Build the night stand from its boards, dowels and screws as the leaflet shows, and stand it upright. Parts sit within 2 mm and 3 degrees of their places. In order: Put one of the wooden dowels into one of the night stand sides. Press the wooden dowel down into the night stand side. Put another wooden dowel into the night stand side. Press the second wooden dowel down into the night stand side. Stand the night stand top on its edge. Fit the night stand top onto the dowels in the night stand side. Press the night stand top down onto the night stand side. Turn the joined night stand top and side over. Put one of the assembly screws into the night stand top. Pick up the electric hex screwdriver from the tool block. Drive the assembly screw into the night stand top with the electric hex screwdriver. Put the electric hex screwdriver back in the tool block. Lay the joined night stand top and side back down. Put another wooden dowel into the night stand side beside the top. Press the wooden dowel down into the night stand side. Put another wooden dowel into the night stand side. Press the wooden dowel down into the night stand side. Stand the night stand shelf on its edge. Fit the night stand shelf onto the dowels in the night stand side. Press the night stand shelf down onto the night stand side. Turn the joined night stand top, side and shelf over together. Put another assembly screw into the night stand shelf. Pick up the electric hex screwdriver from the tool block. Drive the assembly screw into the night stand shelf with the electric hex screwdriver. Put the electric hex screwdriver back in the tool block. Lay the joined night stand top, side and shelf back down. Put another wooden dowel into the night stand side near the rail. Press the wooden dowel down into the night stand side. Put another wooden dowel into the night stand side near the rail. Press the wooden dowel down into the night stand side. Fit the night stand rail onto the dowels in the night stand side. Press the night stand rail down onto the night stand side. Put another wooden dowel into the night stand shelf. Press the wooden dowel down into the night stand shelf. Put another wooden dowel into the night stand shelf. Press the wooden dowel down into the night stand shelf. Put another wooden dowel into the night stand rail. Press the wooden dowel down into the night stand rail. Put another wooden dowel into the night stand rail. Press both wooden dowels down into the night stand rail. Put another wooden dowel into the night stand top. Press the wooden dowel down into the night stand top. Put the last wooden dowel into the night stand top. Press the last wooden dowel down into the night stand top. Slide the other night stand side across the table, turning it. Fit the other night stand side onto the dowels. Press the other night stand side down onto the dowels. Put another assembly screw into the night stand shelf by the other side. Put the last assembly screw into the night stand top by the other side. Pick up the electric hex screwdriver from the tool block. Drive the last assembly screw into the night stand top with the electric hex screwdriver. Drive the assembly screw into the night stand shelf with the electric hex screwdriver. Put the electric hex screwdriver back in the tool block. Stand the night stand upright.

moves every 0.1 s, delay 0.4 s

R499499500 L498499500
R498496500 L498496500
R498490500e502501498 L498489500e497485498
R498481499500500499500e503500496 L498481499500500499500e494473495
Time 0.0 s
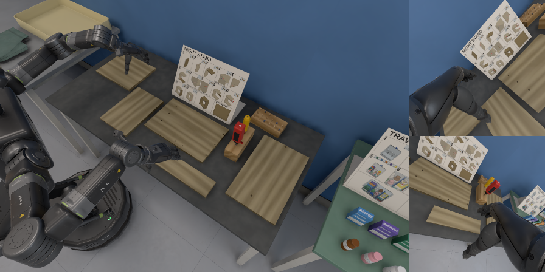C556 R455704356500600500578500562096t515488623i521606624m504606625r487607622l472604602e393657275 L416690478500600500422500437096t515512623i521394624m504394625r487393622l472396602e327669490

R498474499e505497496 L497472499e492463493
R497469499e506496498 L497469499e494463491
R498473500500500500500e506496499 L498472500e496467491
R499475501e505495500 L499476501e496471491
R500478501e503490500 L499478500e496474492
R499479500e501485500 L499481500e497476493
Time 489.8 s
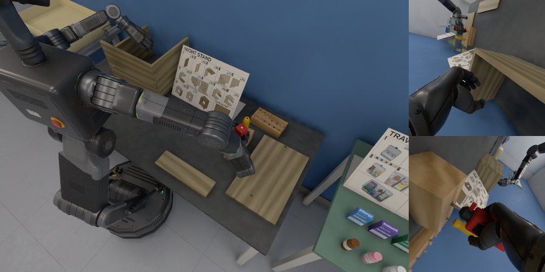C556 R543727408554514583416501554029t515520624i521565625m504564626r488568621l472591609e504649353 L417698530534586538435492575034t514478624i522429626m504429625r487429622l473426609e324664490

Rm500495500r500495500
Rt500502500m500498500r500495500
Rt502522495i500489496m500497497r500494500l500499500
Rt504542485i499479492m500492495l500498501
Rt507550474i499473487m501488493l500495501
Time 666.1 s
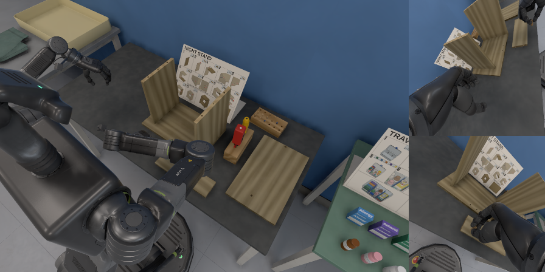C556 R430721381498600497558504581001t515539624i524554626m506555625r490540565l478539558e494671341 L373697458501600500400501492050t515486625i521421626m504421626r487420622l472418609e312663395

hold
hold
hold
R507504509e501506496
R513510519e502513491
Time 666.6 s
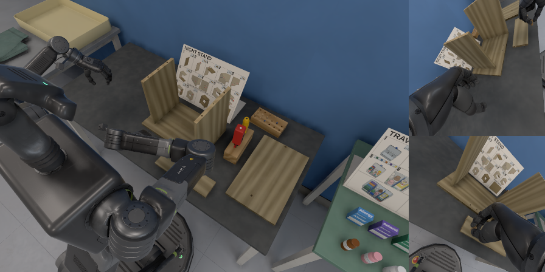C556 R430722382497600497558504581001t515539624i524554626m506555625r490540565l478539558e494672341 L373697459500600500400500492050t515486625i521421626m504421626r487420622l472418609e312663395

R521517530501499500500e503522485
R525521537e500527482
R528523542502498499500e496528483
R529524543e495517490
R529524543502498499500
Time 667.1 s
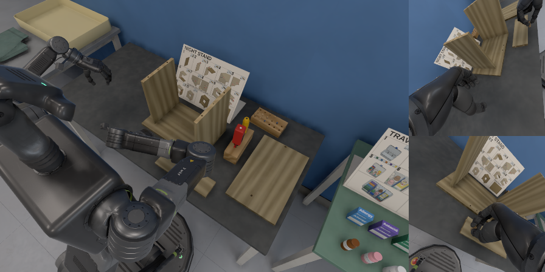C556 R432723385497600497558504581001t515539624i524554626m506555625r490540565l478539558e494674340 L373697459500600500400500492050t515486625i521421626m504421626r487420622l472418609e312663395

R529524543502499499500
R527524540502499499500
R524525536502499499500
R516527524
R508527512e489504503
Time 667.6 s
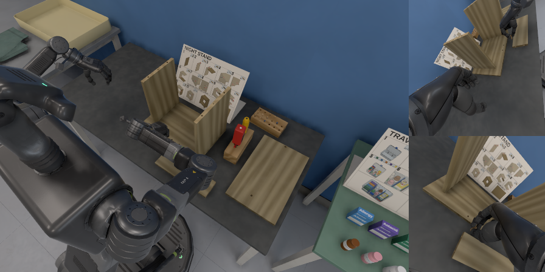C556 R445734404499600498556503583001t515539624i524554626m506555625r490540565l478539558e494683334 L373697459500600500400500492050t515486625i521421626m504421626r487420622l472418609e312663395

R502521503
R501513500
R500506499
R501502499501500500500
hold
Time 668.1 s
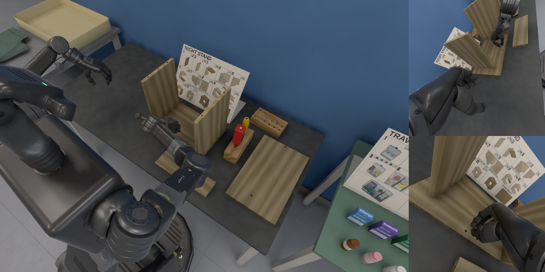C556 R455748418500600499555501584001t515539624i524554626m506555625r490540565l478539558e489683336 L373697459500600500400500492050t515486625i521421626m504421626r487420622l472418609e312663395

hold
hold
R500501498503500505500
R500503497506500509500
R501503497506500508500
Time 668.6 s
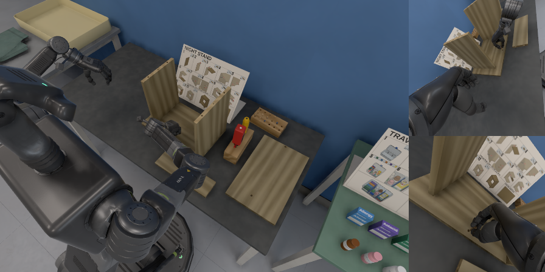C556 R455752419500600500555500584001t515539624i524554626m506555625r490540565l478539558e488685335 L373697459500600500400500492050t515486625i521421626m504421626r487420622l472418609e312663395

hold
R500499499
hold
hold
hold
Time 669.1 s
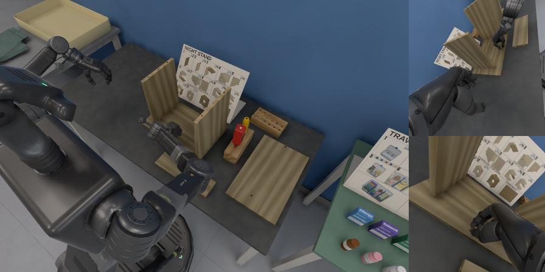C556 R454753418492599506555500584001t515539624i524554626m506555625r490540565l478539558e491687332 L373697459500600500400500492050t515486625i521421626m504421626r487420622l472418609e312663395

hold
R501501499
R501502499
R501503499
R500503499
R500504499
R500505499
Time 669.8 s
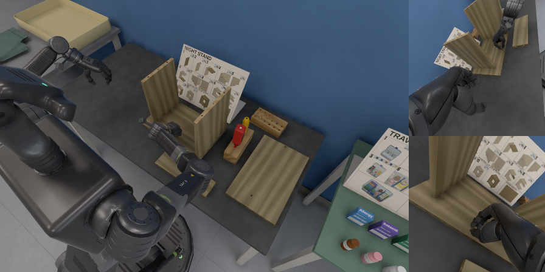C556 R454753418491599506555499584001t515539624i524554626m506555625r490540565l478539558e491687332 L373697459500600500400500492050t515486625i521421626m504421626r487420622l472418609e312663395

R501504499
Rm500500501
hold
hold
hold
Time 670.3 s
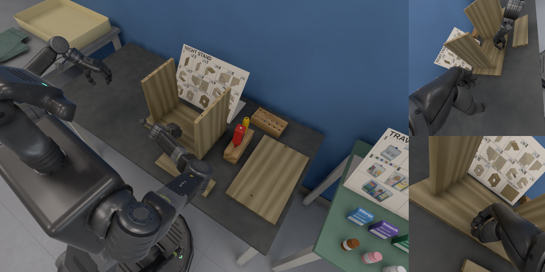C556 R454755418491599506555499584001t515539624i524554626m506555625r490540565l478539558e491688331 L373697459500600500400500492050t515486625i521421626m504421626r487420622l472418609e312663395

Rt500501500
Rt500499500
Ri500501500m500501500
Rt500498500i500502500m500502500
Rt500497500i500503500m500503500
Rt500497500i500504500m500504500
Rt500495500i500507500m500505500
Rr500500501l500500501
Rt500497500
Ri500501500
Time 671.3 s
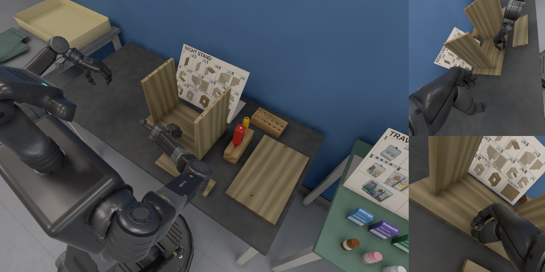C556 R454756418491599506555499584005t515537624i524556625m506557626r490540565l478539558e490688331 L373697459500600500400500492050t515486625i521421626m504421626r487420622l472418609e312663395

hold
hold
R500494500498500498500
R500489499497500495500
R500486496496500494500e493499504
R500487491496500494500e495502501
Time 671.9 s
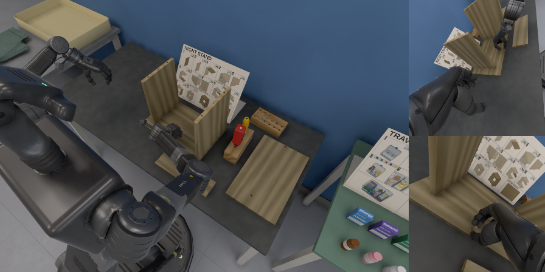C556 R454756418491599506555499584015t515532624i524562625m506562626r490540566l478539559e490688331 L373697459500600500400500492050t515486625i521421626m504421626r487420622l472418609e312663395

R500495489497500496500
R500503490
R501511492
R501514494
R502516494
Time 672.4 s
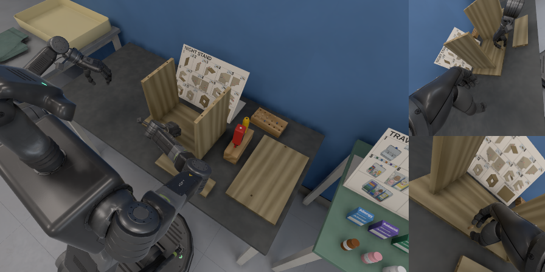C556 R454751416499600501555500584015t515532624i524562625m506562626r490540566l478539559e489687332 L373697459500600500400500492050t515486625i521421626m504421626r487420622l472418609e312663395

R503517493i500498500
R503516493
hold
Ri499497500
hold
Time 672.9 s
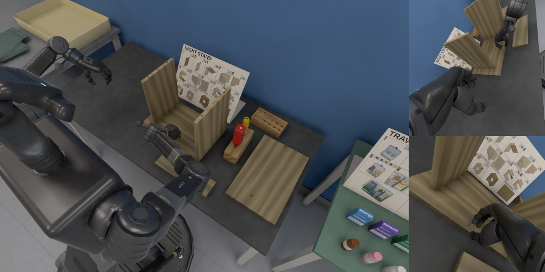C556 R454753414500600502554498584016t515532624i524564625m506562626r490540566l478539559e489689331 L373697459500600500400500492050t515486625i521421626m504421626r487420622l472418609e312663395

hold
Ri499497500
hold
Ri499496500
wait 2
R502509495i499496500
R502503496
R501494498
R501484497i499495499
R499473485499500504500i499494498e516494496
R499467469500500508500i500500499e529496484
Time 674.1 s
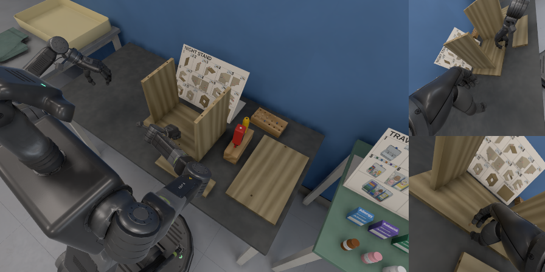C556 R454754414500600503554497584016t515532624i524563626m506562626r490540566l478539559e489690330 L373697459500600500400500492050t515486625i521421626m504421626r487420622l472418609e312663395

R503465456501500510500i500503500e538499473
R509466451501500511500i501503501e539500466
R517468450501499510500e541498461
R524469452501499508500e540493459
R531471454501498506500e541488457
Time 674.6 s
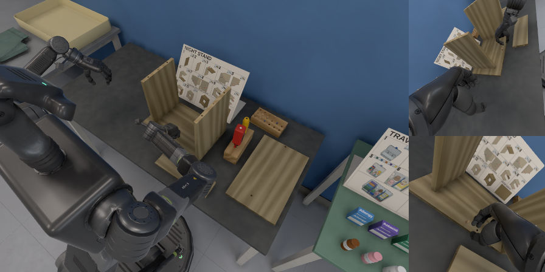C556 R454745409495600501555502584014t515532624i523559625m506562626r490540566l478539559e495688328 L373697459500600500400500492050t515486625i521421626m504421626r487420622l472418609e312663395

R536472458501497504500
R541475461500496502500
R545475465500496500500
R549475469500496498500e531470455
R550476473500496497500e528466456
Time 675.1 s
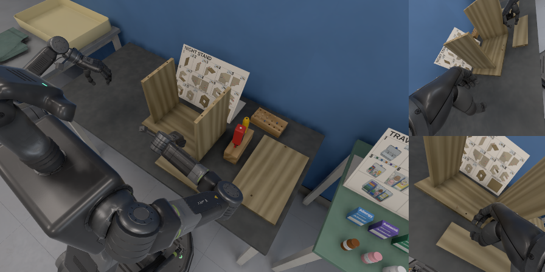C556 R462730386482598504553507584015t515532624i524562626m506562626r490540566l478539559e515686308 L373697459500600500400500492050t515486625i521421626m504421626r487420622l472418609e312663395

R551476477500496496500
R552475480499496496500
R554474482499496495500
R554473485499496495500
R554473487500496495500
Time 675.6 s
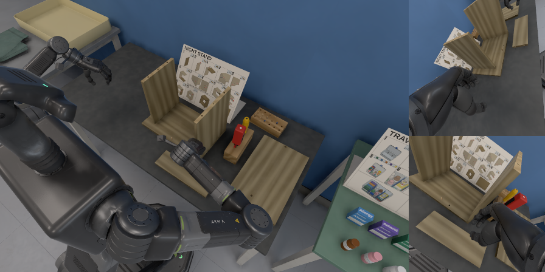C556 R483718370482598503548506588015t515532624i524562626m506562626r490540566l478539559e531674286 L373697459500600500400500492050t515486625i521421626m504421626r487420622l472418609e312663395

R554472490500496495500
R554472491499497495500
R554471493499497495500
R550473495500497495500e501479485
R544475496500497495500
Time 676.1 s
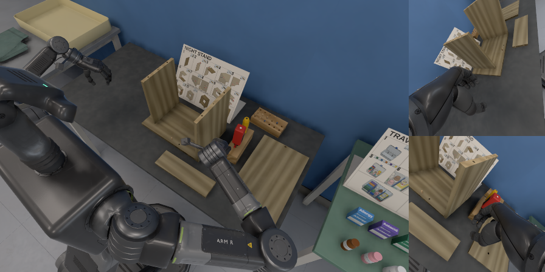C556 R508706362490599502542503591015t515532624i524562626m506562626r490540566l478539559e537659267 L373697459500600500400500492050t515486625i521421626m504421626r487420622l472418609e312663395

R532482497
R521488498500499498500
R511494499
hold
hold
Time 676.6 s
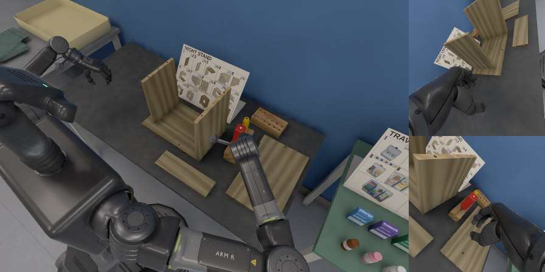C556 R532693358498600500537500593015t515532624i524562626m506562626r490540566l478539559e538648258 L373697459500600500400500492050t515486625i521421626m504421626r487420622l472418609e312663395

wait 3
R500501499
hold
hold
R500500500
hold
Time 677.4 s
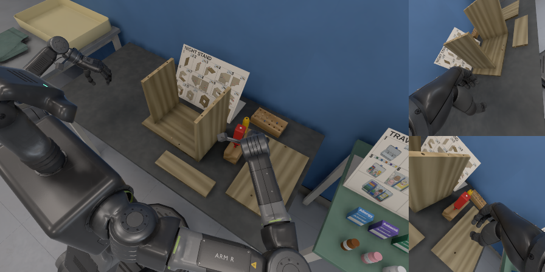C556 R538690358500600500536500593015t515532624i524562626m506562626r490540566l478539559e538647257 L373697459500600500400500492050t515486625i521421626m504421626r487420622l472418609e312663395

hold
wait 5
B502500500
B511501500
B523501500
B536502500
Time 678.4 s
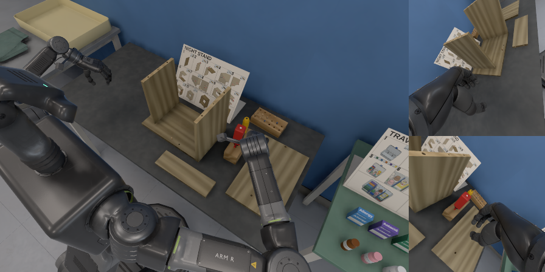C556 R538690358500600500536500593015t515532624i524562626m506562626r490540566l478539559e538647257 L373697459500600500400500492050t515486625i521421626m504421626r487420622l472418609e312663395

B546503501
B554503501
B558503501
B559503500
B558503500
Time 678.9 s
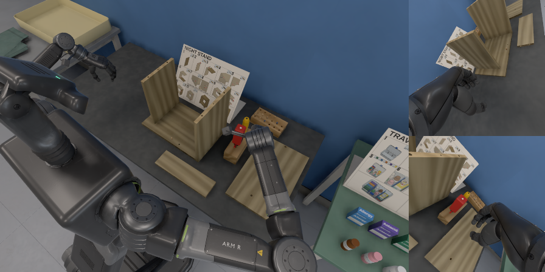C556 R544690366500600501536499593015t515532624i524562626m506562626r490540566l478539559e543647264 L379697467500600501400501492050t515486625i521421626m504421626r487420622l472418609e317663402

B553503500
B545503501
B535502501
B522501500
B509500500
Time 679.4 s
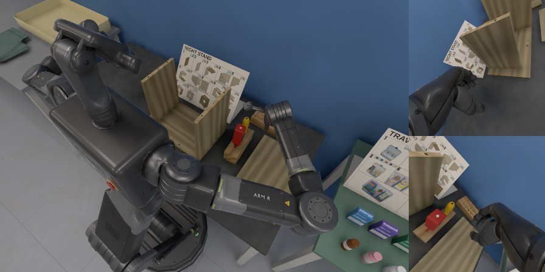C556 R562690392500600500536500593015t515532624i524562626m506562626r490540566l478539559e561647288 L398697492500600500400500492050t515486625i521421626m504421626r487420622l472418609e335663425

hold
hold
hold
hold
hold
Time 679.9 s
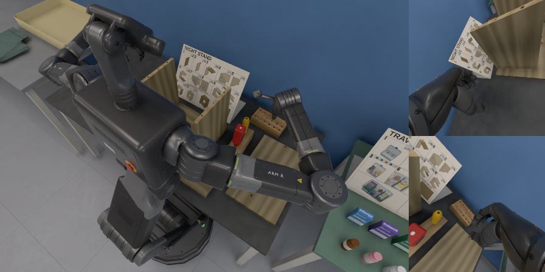C556 R570690403500600500536500593015t515532624i524562626m506562626r490540566l478539559e570647300 L405697503500600500400500492050t515486625i521421626m504421626r487420622l472418609e344663438

hold
hold
R500499498
hold
hold
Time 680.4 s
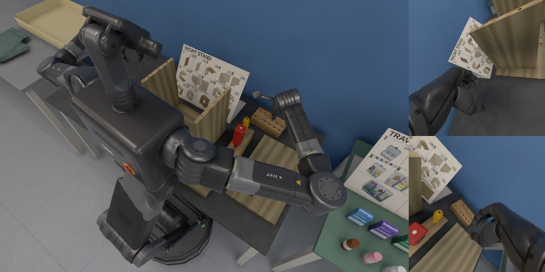C556 R570690402500600500536500593015t515532624i524562626m506562626r490540566l478539559e570647301 L405697502500600500400500492050t515486625i521421626m504421626r487420622l472418609e344663438

hold
R502508508t500499500i500501500m500501500
R503518517
R504530529500499500500
R506536536500499500500
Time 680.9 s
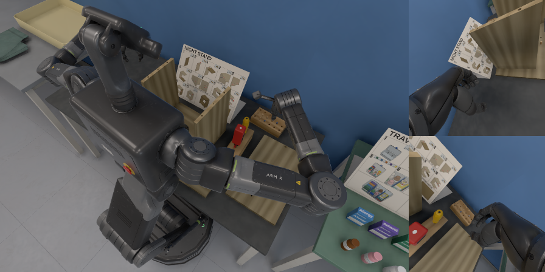C556 R570690402500600500536500593015t515532624i524562626m506562626r490540566l478539559e570647301 L405697502500600500400500492050t515486625i521421626m504421626r487420622l472418609e344663438

R507540540500498500500
R507542541
R507542540500499500500
R507542539
R508541539500499499500e490518542
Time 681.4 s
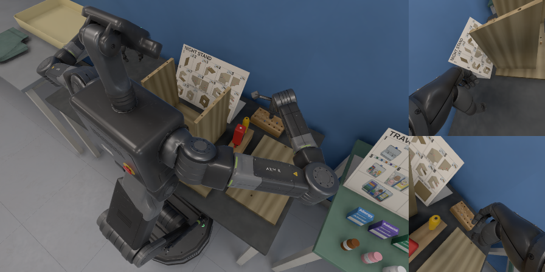C556 R572702413500600500535500594017t515531624i524563626m506563626r490540566l478539559e571652310 L405697502500600500400500492050t515486625i521421626m504421626r487420622l472418609e344663438

R508542540e487517543
R508540540501499499500
R507540538
R506539536
R505535532501499499500
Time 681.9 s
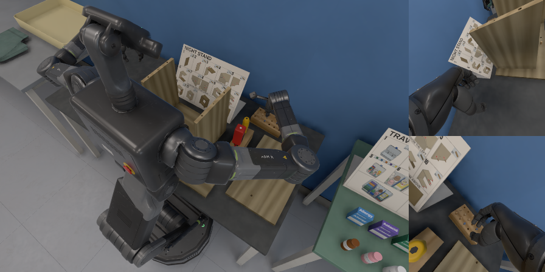C556 R575722433499600499533502594017t515531624i524563626m506563626r490540566l478539559e568663330 L405697502500600500400500492050t515486625i521421626m504421626r487420622l472418609e344663438

R504526524
R503516515
R503507507
hold
R501499499501500500500
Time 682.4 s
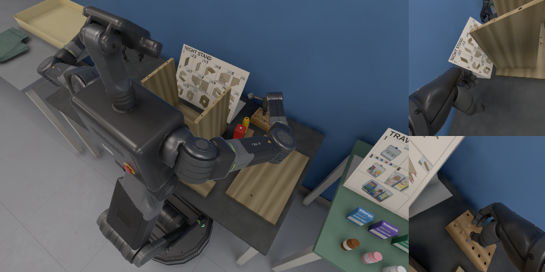C556 R578741450499600499531501595017t515531624i524563626m506563626r490540566l478539559e559671352 L405697503500600500400500492050t515486625i521421626m504421626r487420622l472418609e344663438

hold
R500499499
hold
hold
hold
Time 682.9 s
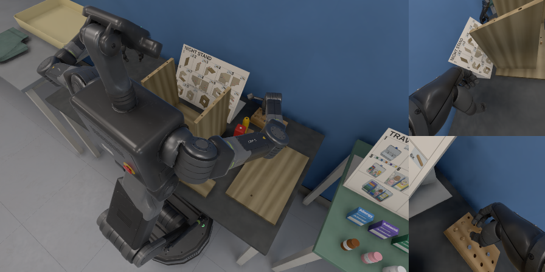C556 R579744453500600500531500595017t515531624i524563626m506563626r490540566l478539559e554673358 L405697502500600500400500492050t515486625i521421626m504421626r487420622l472418609e344663438

hold
R501498498
hold
hold
hold
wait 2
